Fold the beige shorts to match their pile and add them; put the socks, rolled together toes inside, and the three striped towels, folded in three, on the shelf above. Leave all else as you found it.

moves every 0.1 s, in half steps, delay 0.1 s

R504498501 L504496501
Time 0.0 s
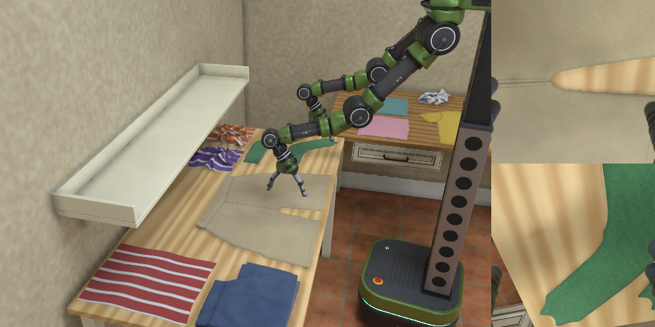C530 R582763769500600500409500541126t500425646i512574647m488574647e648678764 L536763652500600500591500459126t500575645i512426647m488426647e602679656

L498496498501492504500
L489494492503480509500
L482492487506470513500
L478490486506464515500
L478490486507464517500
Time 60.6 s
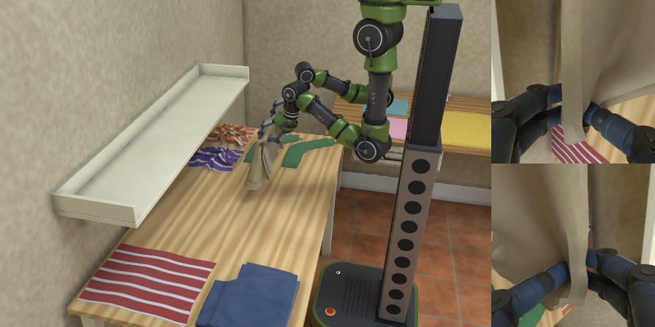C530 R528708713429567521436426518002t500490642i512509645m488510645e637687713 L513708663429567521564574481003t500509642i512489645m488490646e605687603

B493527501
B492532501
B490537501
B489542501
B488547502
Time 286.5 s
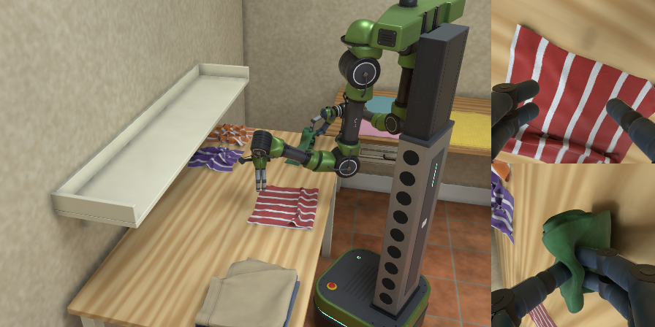C530 R581768790428566477563575519002t500492642i512510645m488511645e669727730 L509755654500600499494501600060t500539645i512462647m488462647e591727646

R527512506500500502500
R527512508
R527512506500500498500
R527512508501500494500
R527510508503500492500
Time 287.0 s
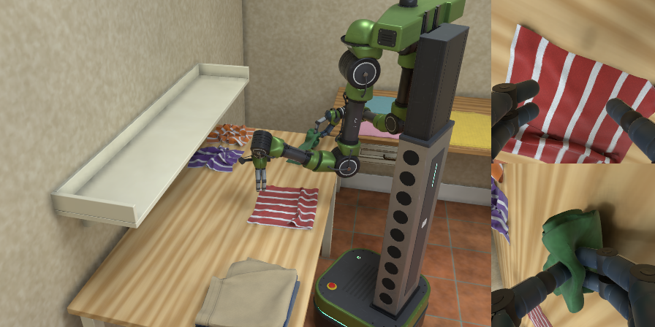C530 R587771792428566477563575519002t500492642i512510645m488511645e669727730 L509755654500600499494501600060t500539645i512462647m488462647e591727646

R527510508503500492500
R527508508503500490500
R525508506
R518506503501500494500
hold
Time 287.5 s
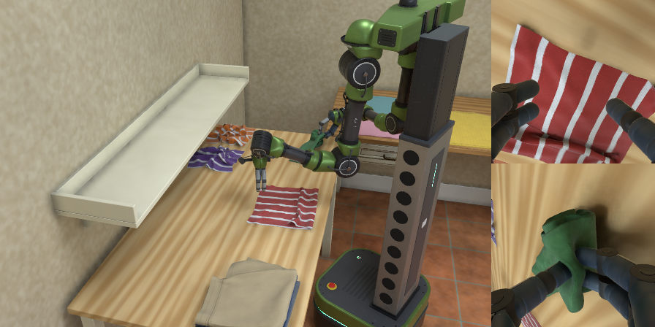C530 R593773793432570479567571521002t500492642i512510645m488511645e669727729 L509755654500600499494501600060t500539645i512462647m488462647e591727646

hold
hold
hold
R492500499503500490500
R484502496507500483500
R479502493510500475500
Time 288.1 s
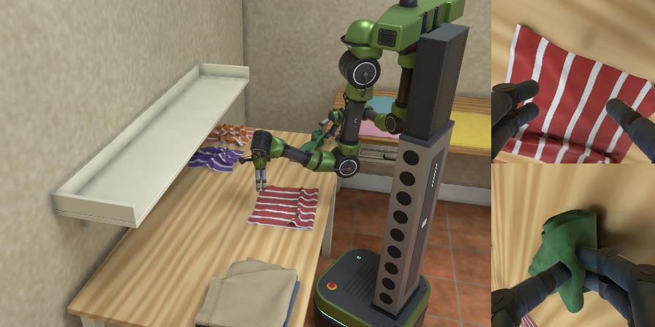C530 R592774793436575480571567522002t500492642i512510645m488511645e669727729 L509755654500600499494501600060t500539645i512462647m488462647e591727646

R477504492510500475500
R477504492510500473500
R477504492508500473500
R477508492509500469500
R477510492511500465500
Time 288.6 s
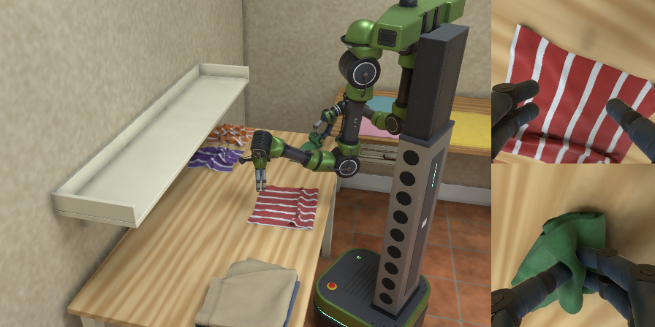C530 R587776792454588486584548526001t500492642i512510645m488511645e669727730 L509755654500600499494501600060t500539645i512462647m488462647e591727646

R475514492512500463500
R475514492512500461500
R475514492512500461500
R477512492512500463500
R485508494508500475500
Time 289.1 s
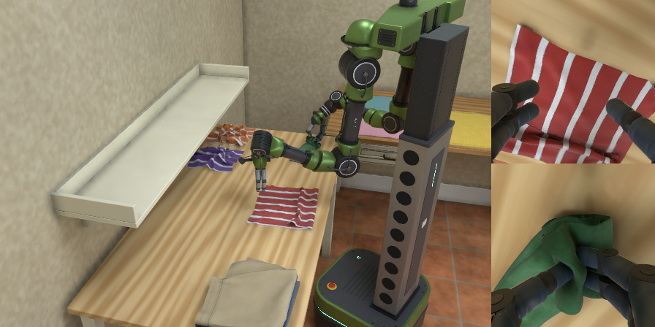C530 R581779790482598494594519529001t500493642i512510645m488511645e665727734 L509755654500600499494501600060t500539645i512462647m488462647e591727646

hold
hold
hold
hold
hold
hold
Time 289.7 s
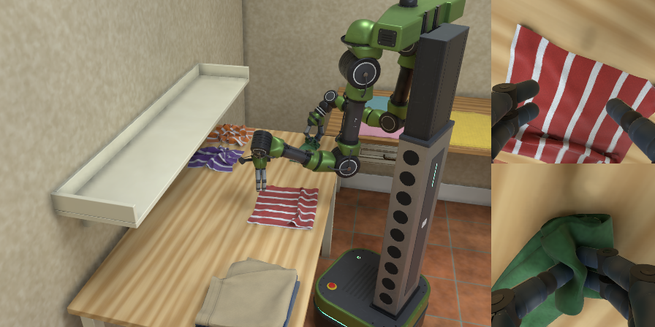C530 R581780790487599496595513530001t500493642i512510645m488511645e664727735 L509755654500600499494501600060t500539645i512462647m488462647e591727646

L520504540500506500500t500497500i500503500m500503500
L540508579500512500500t500488500i500512500m500512500
L556512608500516500500m500512500
L560512612500516500500t500489500i500512500m500512500
L559512614502516500500t500494499i500505499m500505499
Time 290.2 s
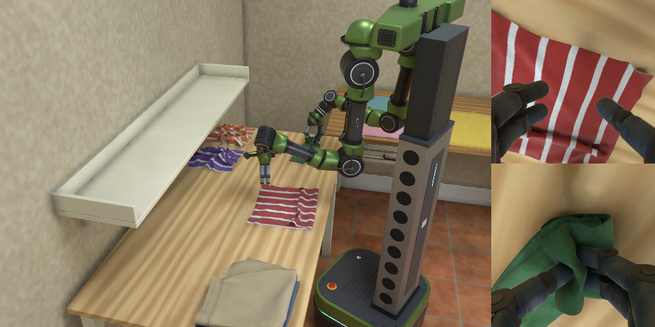C530 R581780790487599496595513530001t500493642i512510645m488511645e664727735 L517757670500600499502501600037t500527645i512473647m488473647e599727646

L557512614502516500500t500498500i500503500m500503500
L557512614502518500500t500495499i500505499m500505499
L557512614502518500500t500487496i500510497m500511497
L557514614502516498500t500498500i500502500m500502500
L557514614502516498500t500504502i500497501m500497501
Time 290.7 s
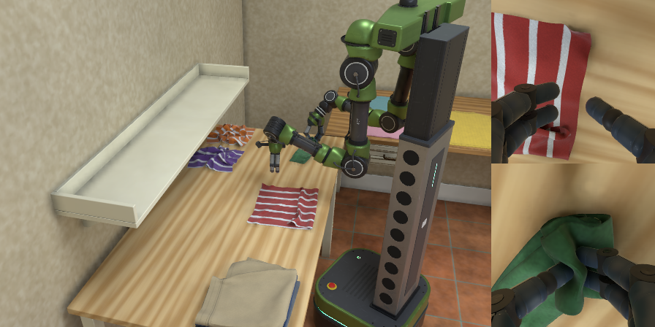C530 R581780790487599496595513530001t500493642i512510645m488511645e664727735 L528760693499600498514502599019t500517643i512481645m488482645e602727644

L557512614502516498500i500495502
L557512614504516501500t500504501m500497501
L557512614504516501500
L557512614502518500500
L557512614502518498500
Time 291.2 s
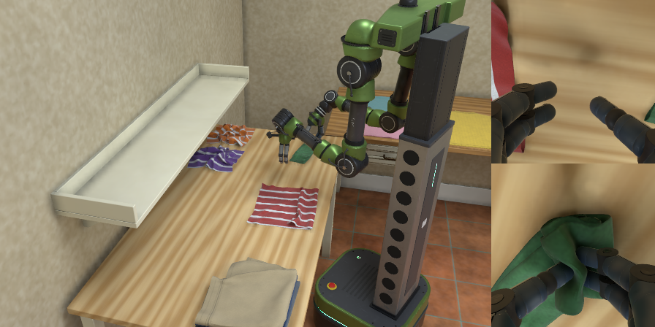C530 R581780790487599496595513530001t500493642i512510645m488511645e664727735 L541763719499600499526501596030t500524645i512477647m488477647e598727645

L556512612502516498500
L550516597502514498500
L544522580502512500500
L540526567500512500500
L539526561500512500500
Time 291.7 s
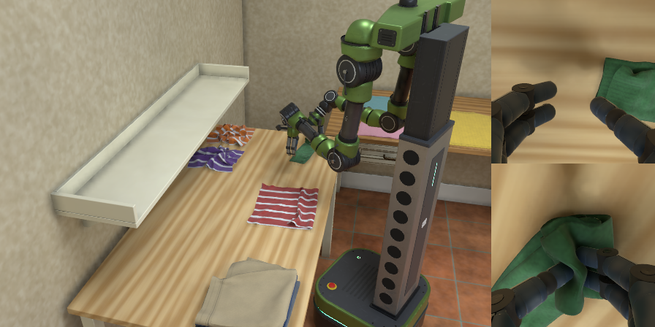C530 R581780790487599496595513530001t500493642i512510645m488511645e664727735 L552767741500600498538502593030t500524645i512477647m488477647e592727653

L537526560500512500500
L537526560500510500500
L537526560500510502500
L538524556500510502500
L528522541500508500500
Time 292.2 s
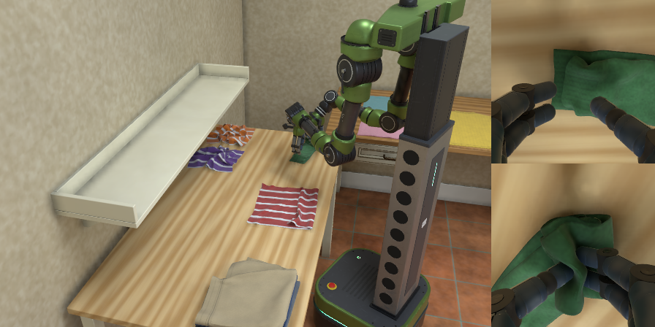C530 R581780790487599496595513530001t500493642i512510645m488511645e664727735 L560773755499600497545503589030t500524645i512477647m488477647e589726661

R500498498 L515520521
R500496498 L505520507
L504520503
R500496498 L504518503
R500496498 L504518503
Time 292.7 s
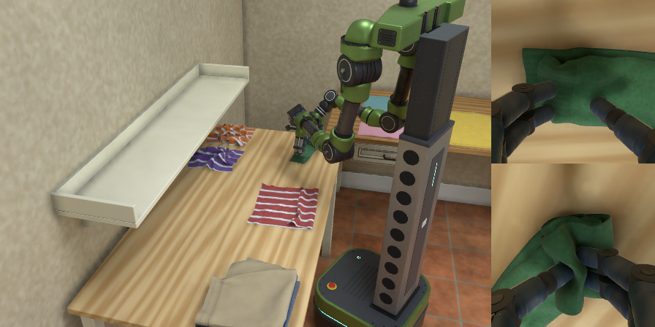C530 R581779790487599496595514530001t500493642i512510645m488511645e664727735 L563779759499600497548503588030t500524645i512477647m488477647e589725666

L504518503
R500496498 L503518505
hold
hold
L500500498
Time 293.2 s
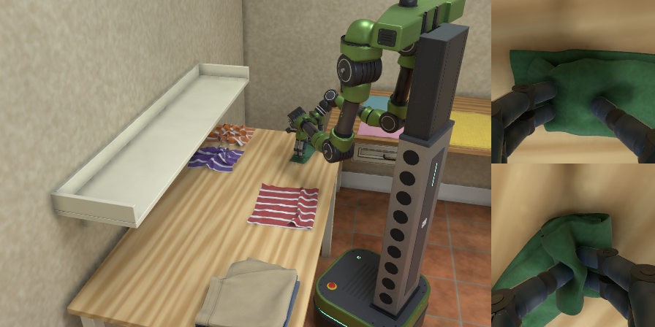C530 R581779790487599496595514530001t500493642i512510645m488511645e664727735 L564782760499600497548503588030t500524645i512477647m488477647e588725666

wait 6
R501498496
L500500498
L500502498
hold
L502502498
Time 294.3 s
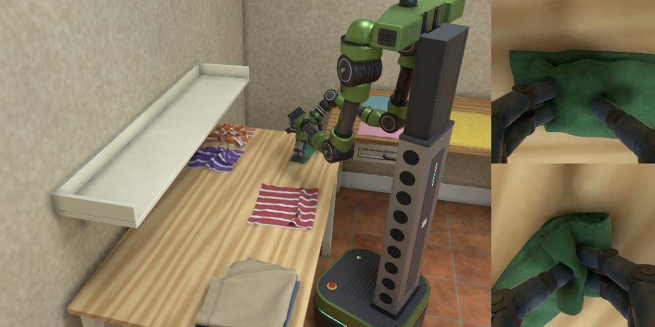C530 R581779790487599496595514530001t500493642i512510645m488511645e664727735 L563782760499600497548503588030t500524645i512477647m488477647e588725666

L502502498
L499504494500498500500
L496504489500494500500
L493502483500490500500
L491502480500490500500
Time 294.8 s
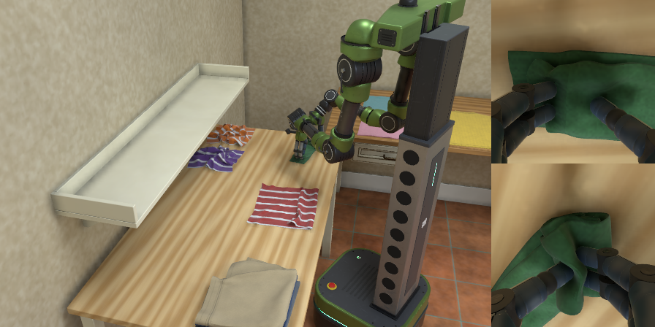C530 R581779790487599496595514530001t500493642i512510645m488511645e664727735 L563783759499600497546503589030t500524645i512477647m488477647e589725666

L489502478500490502500
L489502478500488502500
L489500478500488500500
L489500478500488500500
L489502480500488500500
